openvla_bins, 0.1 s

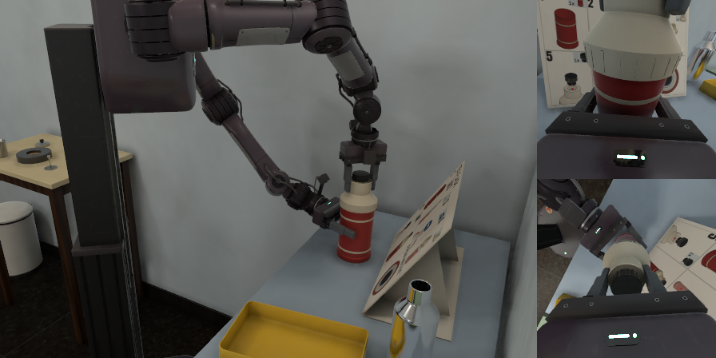R 241 19 1195, -1 93 38, 98 -7 21, 58. L 250 131 1232, 77 38 -52, -63 29 -72, 90. Base. Camera 682, 1 -92 -38

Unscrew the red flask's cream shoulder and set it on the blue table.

128 128 128 130 90 112 109 128 128 129 128 132 130 183 128 128 128
